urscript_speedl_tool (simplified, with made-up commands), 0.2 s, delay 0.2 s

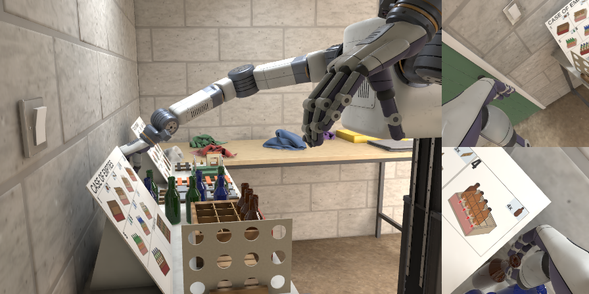R -305 320 1155, -19 98 -3, -91 -18 -38, 15, tips 15 31 124, 24 61 125, 5 61 125, -10 41 61, -21 40 56. L 171 78 491, 0 100 0, 99 0 13, 96, tips 15 12 123, 21 -106 124, 4 -106 125, -13 -107 122, -28 -104 102. Base. Camera 467, 0 19 98, 100 2 0

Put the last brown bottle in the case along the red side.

right: speedl(in_tool([-0.009, 0.047, -0.249, 0.00, 0.00, 0.00]), a=5)
right: rq_move(255)
right: set_thumb([0.000, 0.000, 0.000])
right: set_index([0.000, 0.000, 0.000])
right: set_middle([0.000, 0.000, 0.000])
right: set_ring([0.000, 0.002, -0.008])
right: set_little([-0.004, 0.002, -0.007])
left: speedl(in_tool([0.000, 0.000, 0.000, 0.00, 0.00, 0.00]), a=5)
left: rq_move(0)
left: set_thumb([0.000, 0.000, 0.000])
left: set_index([0.000, 0.000, 0.000])
left: set_middle([0.000, 0.000, 0.000])
left: set_ring([0.000, 0.000, 0.000])
left: set_little([0.000, 0.000, 0.000])
set_base([0.000, 0.000, 0.00])
